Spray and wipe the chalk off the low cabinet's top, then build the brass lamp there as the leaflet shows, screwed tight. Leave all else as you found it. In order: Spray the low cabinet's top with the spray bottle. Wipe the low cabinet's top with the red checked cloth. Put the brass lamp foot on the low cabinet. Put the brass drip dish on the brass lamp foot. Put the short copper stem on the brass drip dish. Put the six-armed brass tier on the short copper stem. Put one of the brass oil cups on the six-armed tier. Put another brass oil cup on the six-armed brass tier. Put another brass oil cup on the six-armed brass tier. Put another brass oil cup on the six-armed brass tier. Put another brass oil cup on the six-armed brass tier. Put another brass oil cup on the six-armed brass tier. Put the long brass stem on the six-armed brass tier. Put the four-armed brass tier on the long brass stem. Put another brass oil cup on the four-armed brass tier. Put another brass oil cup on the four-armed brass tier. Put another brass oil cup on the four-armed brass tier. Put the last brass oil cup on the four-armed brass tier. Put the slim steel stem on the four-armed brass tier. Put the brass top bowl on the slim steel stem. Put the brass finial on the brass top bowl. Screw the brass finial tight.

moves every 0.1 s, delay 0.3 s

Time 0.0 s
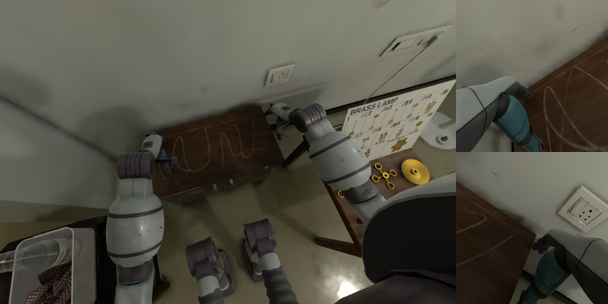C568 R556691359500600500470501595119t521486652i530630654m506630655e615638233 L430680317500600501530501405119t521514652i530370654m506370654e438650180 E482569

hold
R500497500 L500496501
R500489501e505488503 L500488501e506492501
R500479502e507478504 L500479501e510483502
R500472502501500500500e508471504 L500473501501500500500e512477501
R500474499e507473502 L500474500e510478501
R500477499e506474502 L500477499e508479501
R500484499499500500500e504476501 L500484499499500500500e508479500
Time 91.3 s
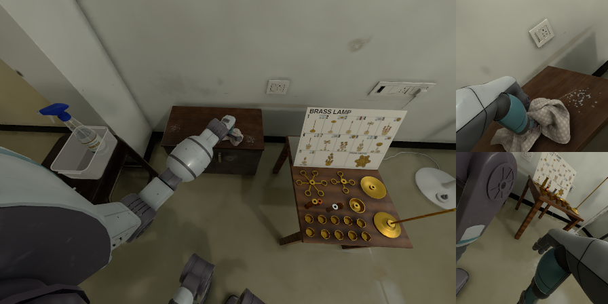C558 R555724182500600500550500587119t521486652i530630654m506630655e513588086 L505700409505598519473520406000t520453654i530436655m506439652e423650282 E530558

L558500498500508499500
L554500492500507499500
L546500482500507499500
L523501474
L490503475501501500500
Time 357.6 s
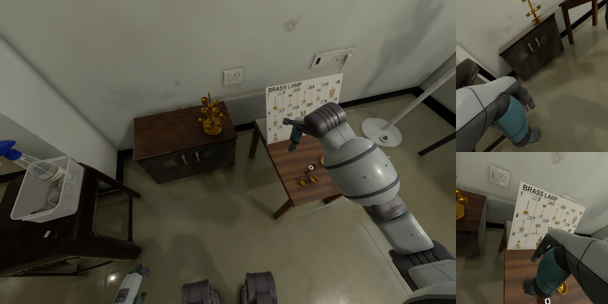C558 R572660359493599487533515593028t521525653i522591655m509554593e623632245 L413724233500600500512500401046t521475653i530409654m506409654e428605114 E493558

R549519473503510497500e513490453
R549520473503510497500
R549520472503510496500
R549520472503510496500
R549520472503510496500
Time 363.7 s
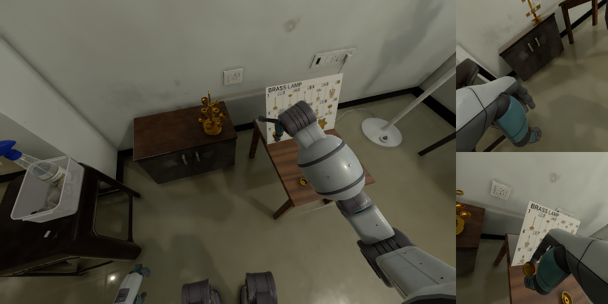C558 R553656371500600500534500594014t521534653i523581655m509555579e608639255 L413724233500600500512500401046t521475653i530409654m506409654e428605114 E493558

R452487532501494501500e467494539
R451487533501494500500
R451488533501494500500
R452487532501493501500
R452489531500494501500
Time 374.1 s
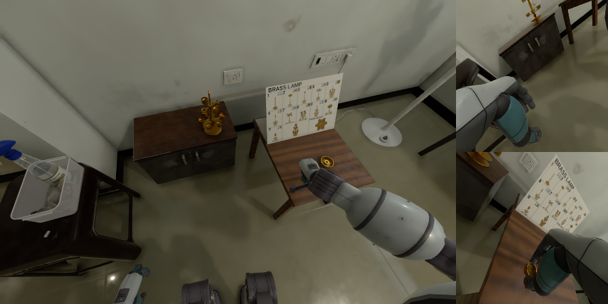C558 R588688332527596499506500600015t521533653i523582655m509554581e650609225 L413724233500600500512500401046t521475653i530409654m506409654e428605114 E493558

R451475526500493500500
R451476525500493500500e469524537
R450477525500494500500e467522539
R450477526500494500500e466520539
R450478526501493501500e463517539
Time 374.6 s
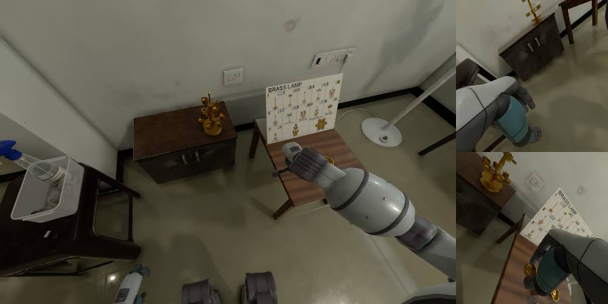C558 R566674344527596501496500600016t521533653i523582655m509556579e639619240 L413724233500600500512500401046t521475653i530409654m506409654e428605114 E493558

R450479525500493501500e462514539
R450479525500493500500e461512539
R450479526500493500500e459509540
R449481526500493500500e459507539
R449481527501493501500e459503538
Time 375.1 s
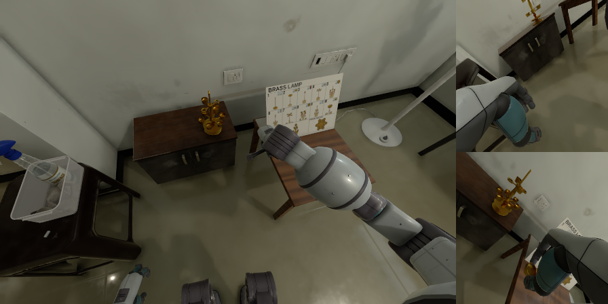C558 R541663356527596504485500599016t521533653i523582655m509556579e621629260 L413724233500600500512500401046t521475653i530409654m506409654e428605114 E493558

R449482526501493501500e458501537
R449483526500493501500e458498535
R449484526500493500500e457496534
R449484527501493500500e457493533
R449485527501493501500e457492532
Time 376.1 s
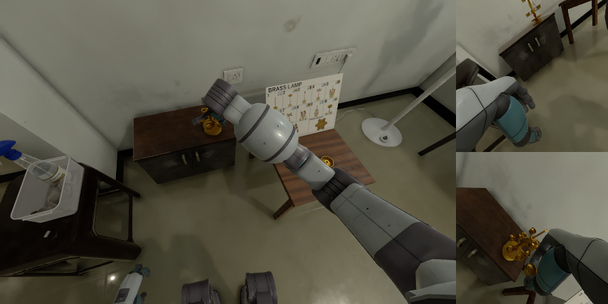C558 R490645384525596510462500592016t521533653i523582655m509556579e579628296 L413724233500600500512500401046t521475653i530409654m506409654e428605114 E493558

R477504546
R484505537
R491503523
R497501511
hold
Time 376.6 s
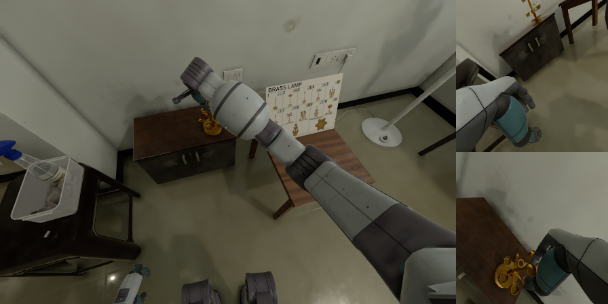C558 R472644405525596511457501590016t521533653i523582655m509556579e559619310 L414724233500600500512500401046t521475653i530409654m506409654e428605114 E493558

hold
hold
hold
R501510501501500501500
R501520502
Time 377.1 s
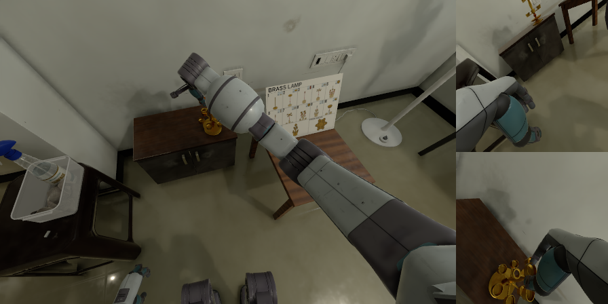C558 R470644412525596512457500590016t521533653i523582655m509556579e555617312 L413724233500600500512500401046t521475653i530409654m506409654e428605114 E493558

R501528502501500501500
R500526502
R500521500
R500515500
R500507500
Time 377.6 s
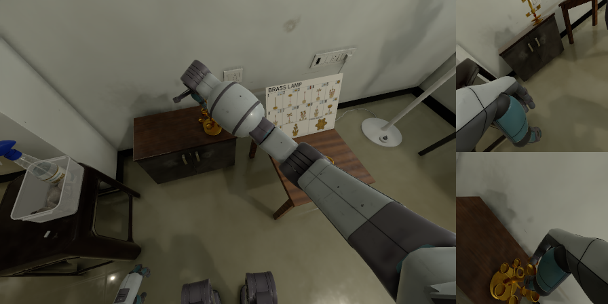C558 R470651412524596513457499590016t521533653i523582655m509556579e556619310 L413724233500600500512500401046t521475653i530409654m506409654e428605114 E493558

hold
hold
hold
Rt501508499i501491498
Rt500503499i500497499
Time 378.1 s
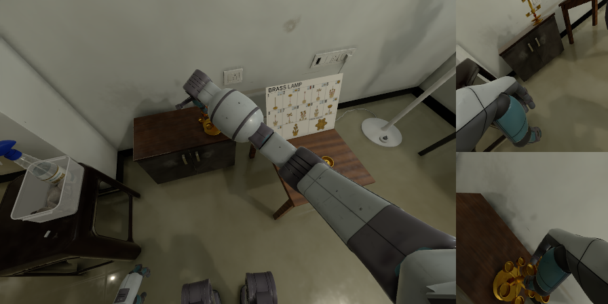C558 R470657412523596513457498590016t521533653i523582655m509556579e556621308 L413724233500600500512500401046t521475653i530409654m506409654e428605114 E493558

Rt500499500i500501500
hold
Ri500501500
Rt500499500i500501500
Rt500497500i499503500
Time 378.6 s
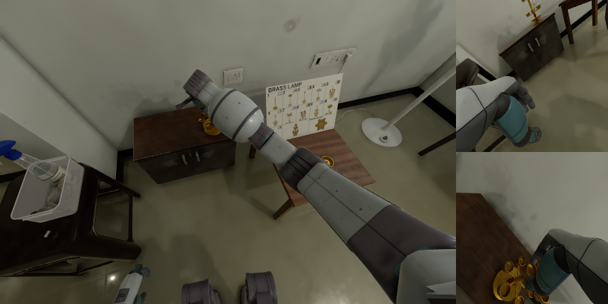C558 R470657412523596513457498590018t521531653i523583655m509556579e556621308 L413724233500600500512500401046t521475653i530409654m506409654e428605114 E493558

Rt500493500i499508500m500499504
Rm500500507
Rt500497500i499504499m500500507
Rm500500507
Rm500499506
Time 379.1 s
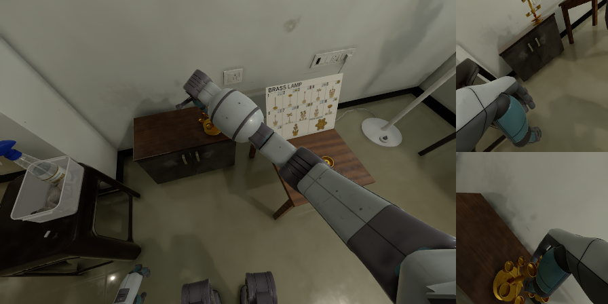C558 R470657412523596513457498590025t521527653i522589655m509555581e556621308 L413724233500600500512500401046t521475653i530409654m506409654e428605114 E493558

R500498500m500500503
R500489500m500500503
R501479497m500500502e505494505
R507474484e515499500
R515477468m500499502e524507492
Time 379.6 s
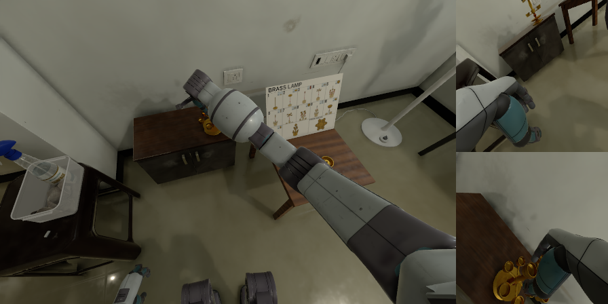C558 R470657412523596513457498590028t521525653i522591654m509555590e556621308 L413724233500600500512500401046t521475653i530409654m506409654e428605114 E493558

R523483455e532515482
R529487451499502501500m500500501e536517477
R538494455498504504500e541518473
R547499462496506507500e545517470
R555504471495508509500e547514467
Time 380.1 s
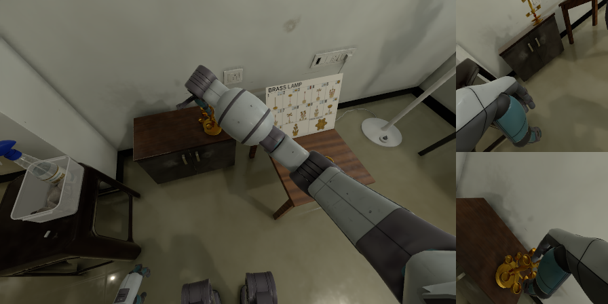C558 R476646399523596514457497590027t521525653i522591654m509554593e564623306 L413724233500600500512500401046t521475653i530409654m506409654e428605114 E493558

R559507477494509510500
R560509480494510510500
R560509480494510510500
R560509480495510510500
R560509480495510510500
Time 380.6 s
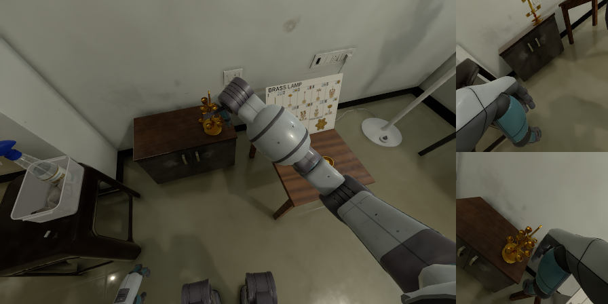C558 R500646383510599506468497595027t521525653i522591654m509554593e586631290 L413724233500600500512500401046t521475653i530409654m506409654e428605114 E493558

R559510479496511510500e545499456
R558511479496511509500
R557513478497512508500
R556515477497512507500
R555517475498513507500
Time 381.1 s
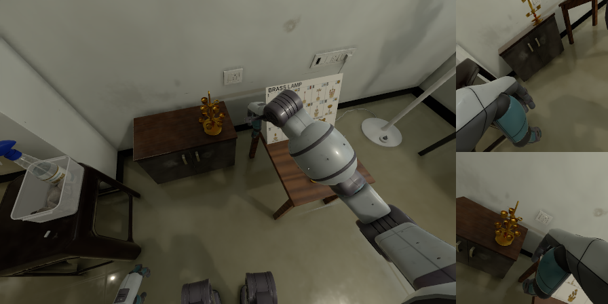C558 R529651372492600499486500599027t521525653i522591654m509554593e609633268 L413724233500600500512500401046t521475653i530409654m506409654e428605114 E493558

R554517475499513506500
R553519474500514505500
R552520474500515503500
R551523473500516503500
R550523472501516502500
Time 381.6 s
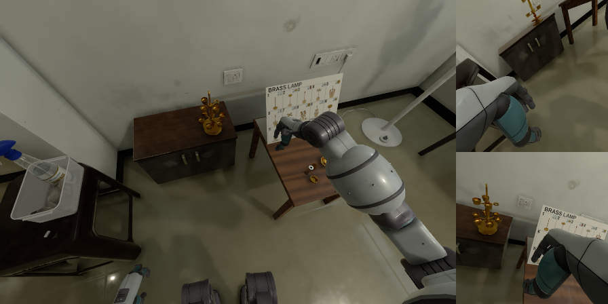C558 R556658360479598499507503600027t521525653i522591654m509554593e626631242 L413724233500600500512500401046t521475653i530409654m506409654e428605114 E493558

R549524471502516501500
R549524471502516500500
R548526472501517500500
R548526472501516500500e489499451
R547528473501514500500e489497455
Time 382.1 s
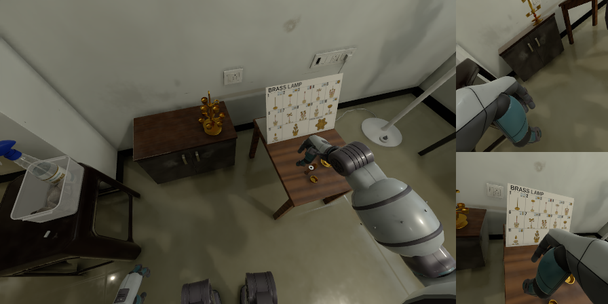C558 R581669346475597507534502594027t521525653i522591654m509554593e631628214 L413724233500600500512500401046t521475653i530409654m506409654e428605114 E493558

R545527475501511500500e491495462
R536524481501508500500e494495473
R525519488e498496483
R513511494
hold
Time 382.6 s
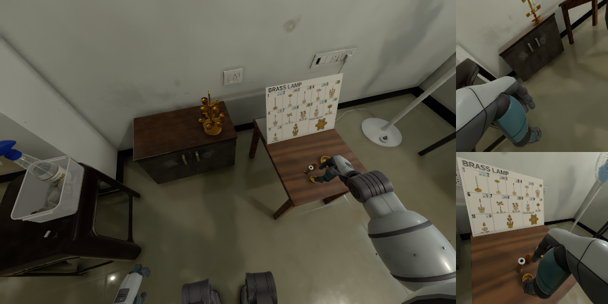C558 R604682333476596515555501584027t521525653i522591654m509554593e627627191 L413724233500600500512500401046t521475653i530409654m506409654e428605114 E493558

hold
hold
R496508503
R493517505
R491525506
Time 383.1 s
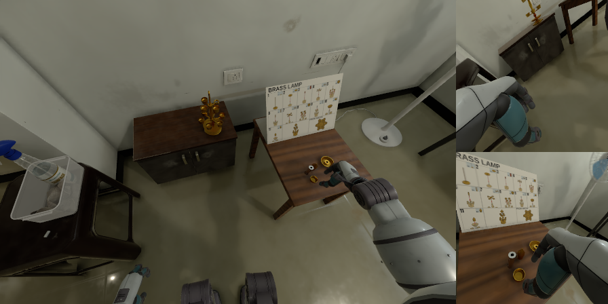C558 R609686330477596516556500583027t521525653i522591654m509554593e627625186 L414724233500600500512500401046t521475653i530409654m506409654e428605114 E493558

R492526506
R494523504
R497517502
R500510500
hold
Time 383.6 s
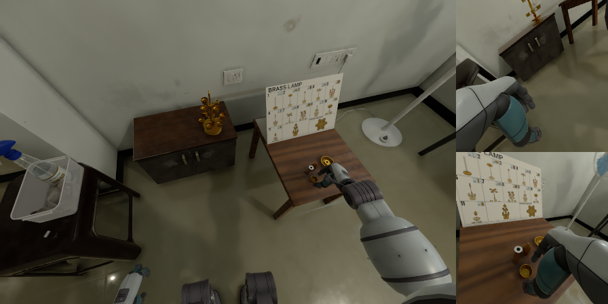C558 R606695333477596515556500583027t521525653i522591654m509554593e622629188 L413724233500600500512500401046t521475653i530409654m506409654e428605114 E493558

hold
Rt500501500
Rt500505500i500496500
Rt500508500i501493500
Rt500511500i501490500
Rt500499500i500499500
Rt500503500i500497500m500500499
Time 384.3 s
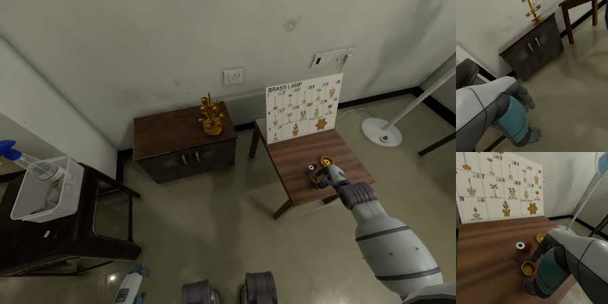C558 R605699333477596515556500583026t521526653i522590654m509554593e620631189 L413724233500600500512500401046t521475653i530409654m506409654e428605114 E493558

Rt501507499i501494499m500499496
Rt501511498i501490498
Rt501510498i501491498m500500496
Rt500509498i501491498m500500496
Rm500500496
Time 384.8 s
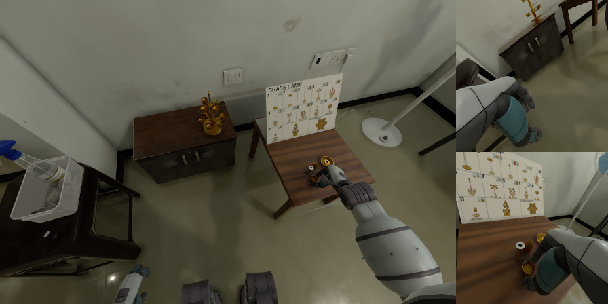C558 R605699333477596515556500583014t521534653i523582654m509554592e620631189 L413724233500600500512500401046t521475653i530409654m506409654e428605114 E493558

Rt501509498i501491498m500500496
Rt501510498m500500496
Ri501491498m500500496
hold
Rm500501497
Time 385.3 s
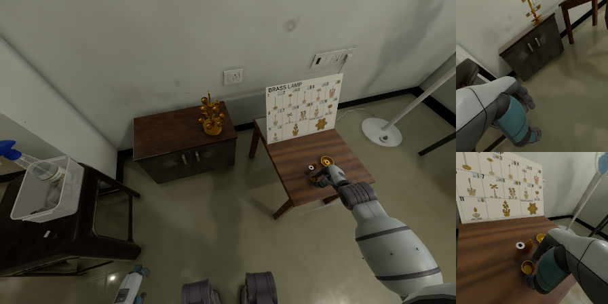C558 R605699333477596515556500583011t521536653i523581654m509554585e620631189 L413724233500600500512500401046t521475653i530409654m506409654e428605114 E493558

R500494500
R500484500
R500469500m500501498e512491500
R499455500e517487500
R494446503500499500500e518487505
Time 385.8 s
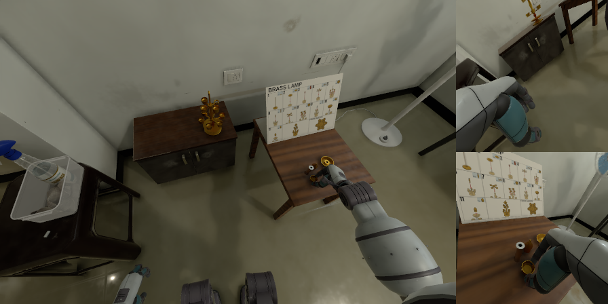C558 R605698333477596515556500583011t521537653i523581654m509555580e620631189 L413724233500600500512500401046t521475653i530409654m506409654e428605114 E493558

R484446509500497500500e516492514
R472453515500495500500e512499525
R461463522500494500500e507505535
R454471525499493500500
R451475527499492500500
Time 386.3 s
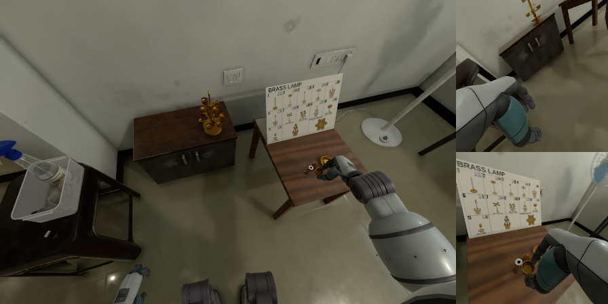C558 R603677334477596516555500583012t521537653i523581654m509556578e627627191 L413724233500600500512500401046t521475653i530409654m506409654e428605114 E493558

R451477527500492501500
R451477527500492501500
R452478529500491501500
R453479532500491500500
R454481535500491500500
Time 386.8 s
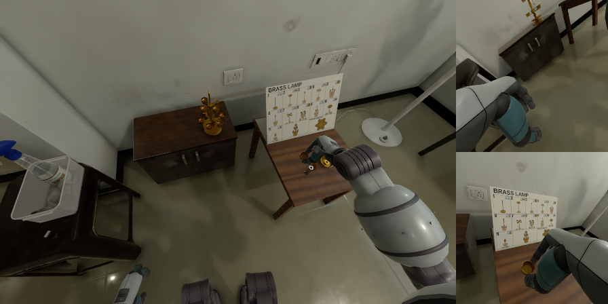C558 R581662346476596512545500589012t521537653i523581654m509556578e627631211 L413724233500600500512500401046t521475653i530409654m506409654e428605114 E493558

R454483537500490501500
R456485540500490501500
R458486542501489501500
R459487543501489500500
R461489544501489500500
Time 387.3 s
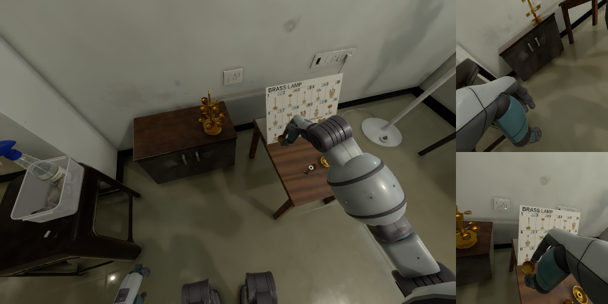C558 R557652362474596508531500595012t521537653i523581654m509556578e619636238 L413724233500600500512500401046t521475653i530409654m506409654e428605114 E493558

R462491546500490501500e476493553
R463493548500490501500
R464494549501489501500
R464495550501489501500
R465495550501489501500t502509498
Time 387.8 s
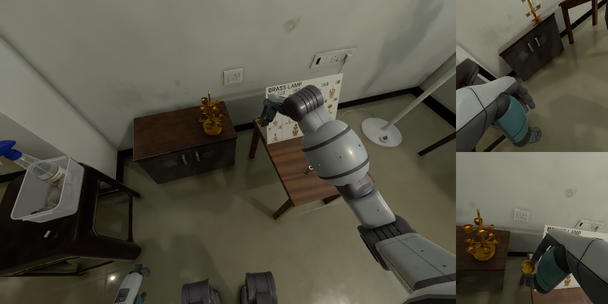C558 R537646384473596503512501599012t521537653i523581654m509556578e608635266 L414724233500600500512500401046t521475653i530409654m506409654e428605114 E493558

R465495550501489500500
R464496549501489500500
R462496548501490501500
R458499542501492501500
R453502534501494501500
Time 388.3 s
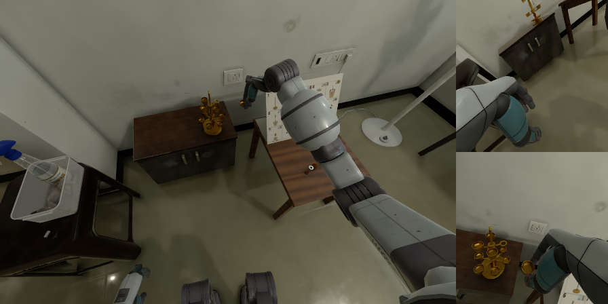C558 R519644408473596497493501600012t522537653i523581654m509556578e593628291 L413724233500600500512500401046t521475653i530409654m506409654e428605114 E493558

R454506522501496500500
R462507512501498500500
R476506504
R489503501
hold
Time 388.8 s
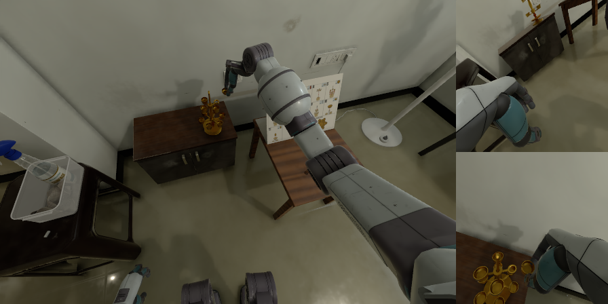C558 R498643427473596493479501598012t522536653i523581654m509556578e573618309 L414724233500600500512500401046t521475653i530409654m506409654e428605114 E493558

hold
hold
hold
R497510499500500502500
R493520498500500504500
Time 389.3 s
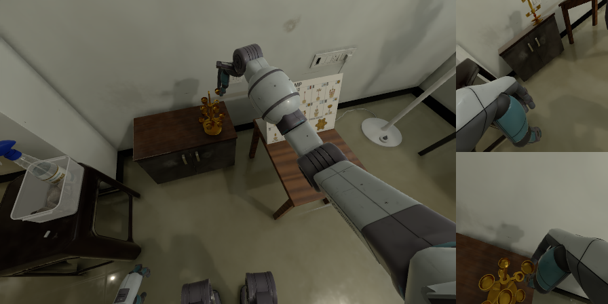C558 R492645428473596494479500598012t522536653i523581654m509556578e568618310 L413724233500600500512500401046t521475653i530409654m506409654e428605114 E493558

R492529498
R495528499500500502500
R498524499
R499517499
R499508500
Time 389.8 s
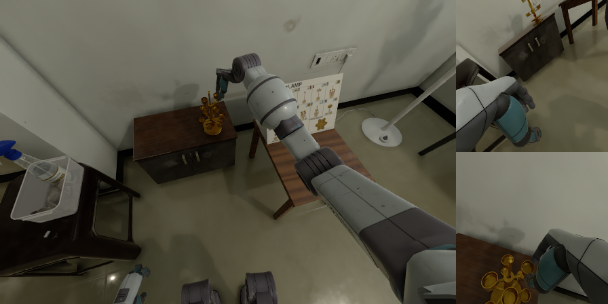C558 R489652428470595494479500598012t522536653i523581654m509556578e567621308 L413724233500600500512500401046t521475653i530409654m506409654e428605114 E493558

hold
hold
hold
Rt501505499i501495499
Rt499500500i500499500
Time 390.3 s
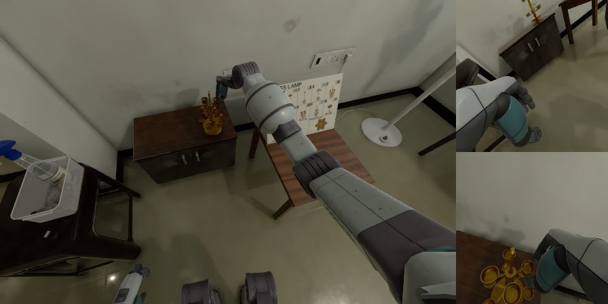C558 R489658428469595494479500598012t522537653i523581654m509556578e566622306 L413724233500600500512500401046t521475653i530409654m506409654e428605114 E493558

Rt500499500i500501500
Rt500499500
Rt500499500i500501500
Rt500499500i500501500
Rt500495500i499505500m500500501
Rt500491500i499508500m500499507
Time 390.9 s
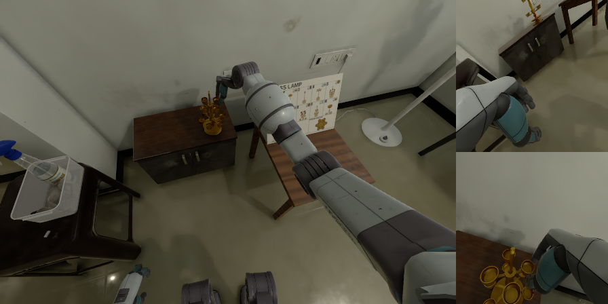C558 R489658428469595494479500598014t522535653i523583655m509556578e566622306 L413724233500600500512500401046t521475653i530409654m506409654e428605114 E493558

hold
Rm500500507
Ri500501500m500500507
Rm500500507
R500494500
R501484500
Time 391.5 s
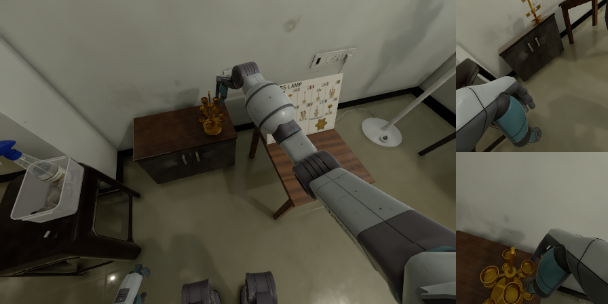C558 R489658428469595494479500598027t521526653i522591655m509555586e566622306 L413724233500600500512500401046t521475653i530409654m506409654e428605114 E493558

R509474500m500500501e512494504
R524471498e523494502
R539475492500500501500t500504500i500497500
R548484482499500502500t500502500i500499500
R548494469498499503500t500505499i500495499m500500499
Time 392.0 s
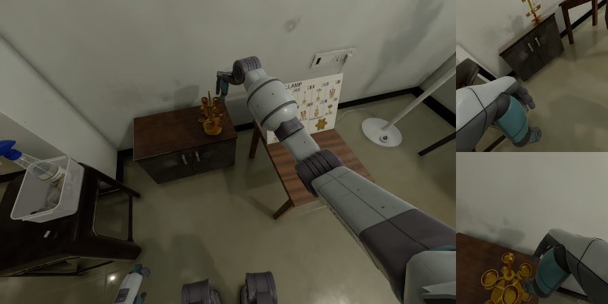C558 R491652428469595494479499598027t521526653i522591655m509555592e568621307 L414724233500600500512500401046t521475653i530409654m506409654e428605114 E493558

R543502459497499503500t500501500i500498500m500500501
R538506454497499503500t500501500
R537508452497499504500t500504500i500496500m500500499
R537508451497499504500t500501500i500499500m499500500
R537509451496499504500t500503500i500497500
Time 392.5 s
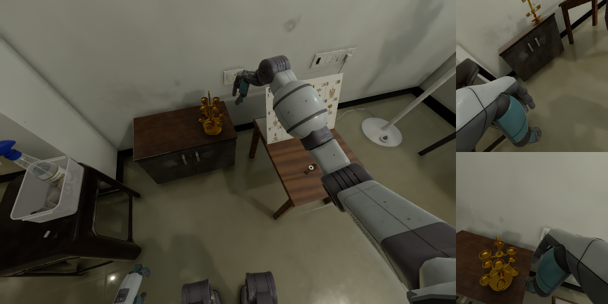C558 R512646414466594493479500598021t522529653i522587654m509554592e586625297 L413724233500600500512500401046t521475653i530409654m506409654e428605114 E493558

R536509452496499504500t500498500i500501500m500500501
R537509452497499504500
R538510453497500503500
R540511454497501503500
R541512456497501503500
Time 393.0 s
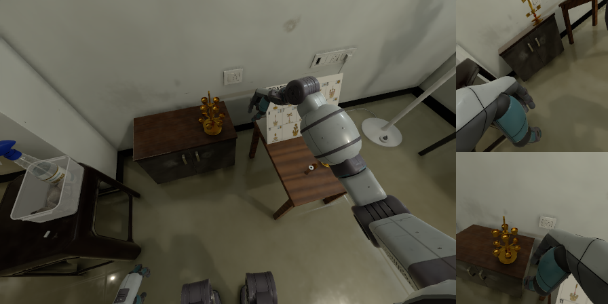C558 R530650390460591489478502597019t522531653i523585655m508554592e606631275 L413724233500600500512500401046t521475653i530409654m506409654e428605114 E493558

R542513457498502502500
R544514461498503501500
R546517463499504501500
R549518468499505500500
R550520472500507499500
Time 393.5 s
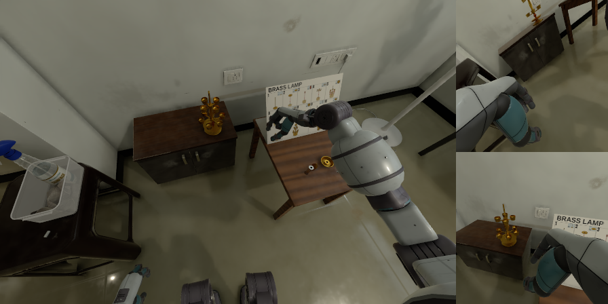C558 R549655368456589488480504598021t522530653i523586654m509554593e624630250 L413724233500600500512500401046t521475653i530409654m506409654e428605114 E493558

R551521478501509498500
R552524482501510497500
R553524486501511496500
R553525488502511495500
R552526487502510495500e498498466
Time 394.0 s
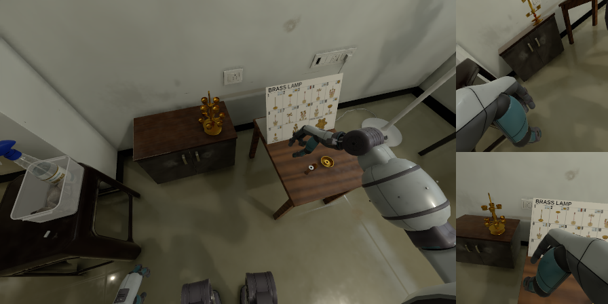C558 R574664354456589494492503600021t522530653i523586654m509554593e636625225 L413724233500600500512500401046t521475653i530409654m506409654e428605114 E493558

R550528484502509496500
R542526483501507497500
R530522485
R517513490
R507506495
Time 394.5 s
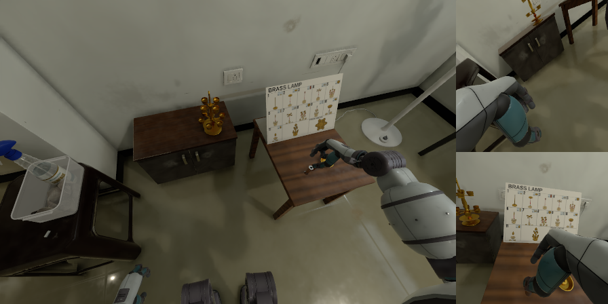C558 R600677347461592503509500600021t522530653i523586654m509554593e637622208 L413724233500600500512500401046t521475653i530409654m506409654e428605114 E493558

hold
hold
R494508501
R489517502
R486524502
R487525502
